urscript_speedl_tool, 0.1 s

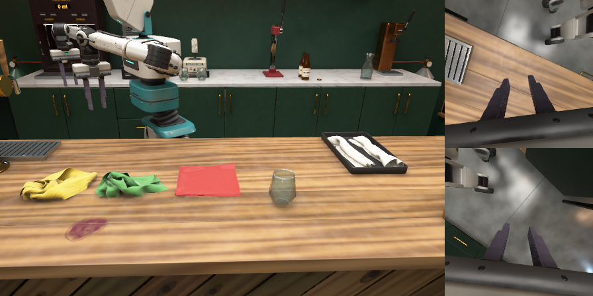R -774 375 1664, 0 100 0, -83 0 -56, 40. L -497 374 1260, 0 100 0, 82 1 57, 40. Base. Camera 1463, 0 40 91, 100 -1 0

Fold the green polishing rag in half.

speedl(in_tool([0.007, 0.003, 0.003, 0.00, 0.00, 0.00]), a=5) # right
rq_move(175) # right
speedl(in_tool([0.000, 0.000, 0.000, 0.00, 0.00, 0.00]), a=5) # left
rq_move(175) # left
set_base([0.083, 0.001, 0.63])
